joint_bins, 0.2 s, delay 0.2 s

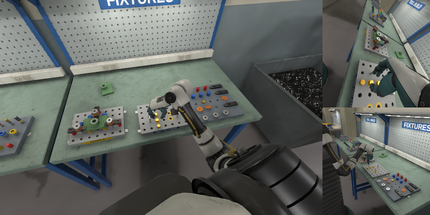R joints 8 23 118 49 -92 -31, 431 -235 962, 1 0 -100, 65 76 0, 27, tips 15 26 124, 23 68 125, 6 68 125, -10 41 64, -22 39 58. Torso joints 437. Base. Head -30 50. Camera 58 -43 1535, 56 -32 -77, -50 -87 0

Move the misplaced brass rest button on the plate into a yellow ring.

126 126 125 126 131 124 72 128 128 128 128 128 128 128 128 128 128 128 128 128 128 128 128 128 128 128 128 128
